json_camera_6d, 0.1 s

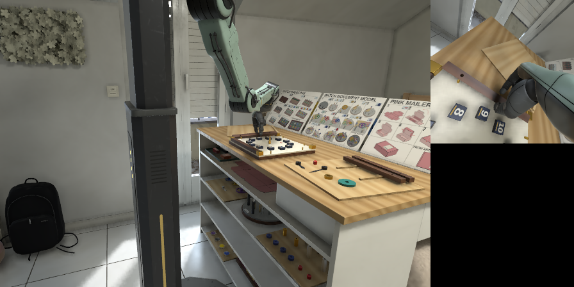R 251 -67 1497, 6 99 15, -25 -13 96, 14, tips 19 33 149, 21 80 150, 8 52 90, -13 48 80. Base. Camera 371, 0 -97 -25
{"arm": {"position": [0.251, -0.067, 1.497], "rotation": [-0.967, 0.091, -0.240, -0.250, -0.130, 0.959], "gripper": 0.014, "thumb": [0.019, 0.033, 0.149], "index": [0.021, 0.080, 0.150], "middle": [0.008, 0.052, 0.090], "ring": [-0.013, 0.048, 0.080]}, "base": [0.000, 0.000, 0.000]}

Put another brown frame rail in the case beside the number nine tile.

{"arm": {"position": [0.252, -0.064, 1.496], "rotation": [-0.965, 0.084, -0.247, -0.260, -0.257, 0.931], "gripper": 0.015, "thumb": [0.020, 0.033, 0.149], "index": [0.020, 0.080, 0.150], "middle": [0.008, 0.052, 0.089], "ring": [-0.013, 0.049, 0.079]}, "base": [0.000, 0.000, 0.000]}
